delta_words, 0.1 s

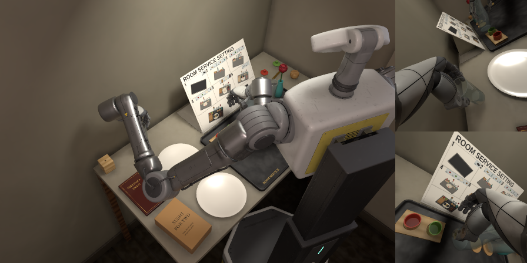R 176 1133 1049, 0 100 0, -56 0 83, 54, tips 13 15 134, 25 86 135, 7 86 135, -11 87 132. L -245 1123 922, -1 100 0, -57 -1 -82, 44, tips 13 -17 134, 25 -77 135, 7 -77 136, -11 -70 132. Base. Camera 1282, 0 78 63, 100 0 0

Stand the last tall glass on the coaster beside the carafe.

R right 14 up 50 away 25 tipaway 0 close 1t500500500i500499500m500500500r500500500 L right 45 up 23 away 20 ccw 2 close 15t501481497i499512497m500508498r500500500 B500500500
